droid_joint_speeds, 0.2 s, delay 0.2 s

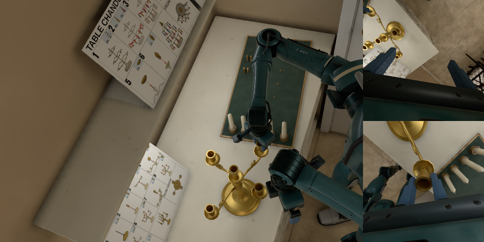R joints 92 55 -91 123 -89 90 44, 375 -199 247, 0 0 -100, 41 -91 0, 31. L joints 153 21 -120 78 -35 102 -133, 398 122 582, 0 0 -100, 0 100 0, 110. Torso joints 495. Base. Camera 525 443 1626, 7 -52 -85, -95 22 -21

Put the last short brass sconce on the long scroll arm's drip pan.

[0.00, -0.01, -0.14, 0.00, -0.07, -0.12, 0.01, 1.00, -0.01, 0.02, -0.01, 0.06, -0.01, -0.04, 0.01, 0.00, 0.014, 0.000, 0.000, 0.00]
